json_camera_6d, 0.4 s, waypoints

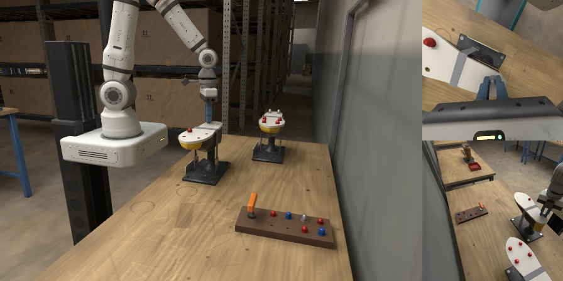R -10 -85 1073, 1 95 30, -20 -29 94, 13. Camera 442, 0 -95 -30
{"arm": {"position": [-0.010, -0.085, 1.073], "rotation": [-0.980, 0.065, -0.187, -0.198, -0.292, 0.936], "gripper": 0.013}}

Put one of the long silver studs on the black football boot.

{"arm": {"position": [-0.011, -0.084, 1.073], "rotation": [-0.727, -0.203, 0.656, 0.687, -0.218, 0.694], "gripper": 0.000}}
